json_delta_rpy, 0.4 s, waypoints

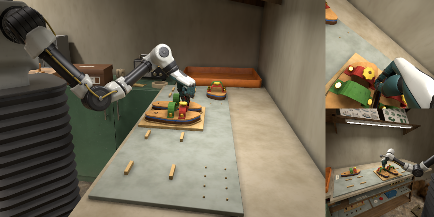R 547 -400 82, 0 0 -100, 63 -77 0, 0, tips 14 41 124, 17 51 126, 6 44 67, -10 41 59, -22 40 54. Base. Camera -226 -1182 429, 60 73 -33, 77 -64 -1

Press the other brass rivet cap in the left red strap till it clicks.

{"arm": {"position": {"x": -3.0, "y": 1.1, "z": -22.1}, "thumb": {"thumb_x": 1.8, "thumb_y": 6.8, "thumb_z": -2.0}, "index": {"index_x": 1.1, "index_y": -6.3, "index_z": -2.1}, "ring": {"ring_x": -0.1, "ring_y": 0.2, "ring_z": 0.4}, "little": {"little_x": 0.6, "little_y": 0.5, "little_z": 0.5}}, "base": {"forward": 0.0, "left": 0.1, "turn_left": 0.0}}
